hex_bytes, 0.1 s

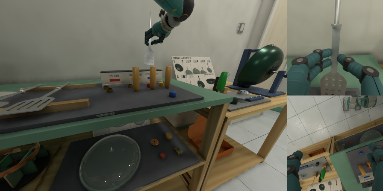R 295 -203 145, 0 100 -1, -100 0 0, 126, tips 0 -75 146, 12 74 147, -12 74 147. L 38 -93 609, -39 30 87, 92 15 36, 8, tips 0 12 145, 12 -13 146, -12 -13 146. Base. Camera 138, 0 35 94, 100 0 0

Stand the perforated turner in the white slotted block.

8008008008008008000008008008008008008008008008007EE804806806812807FFF800800800800800800800800800800800800
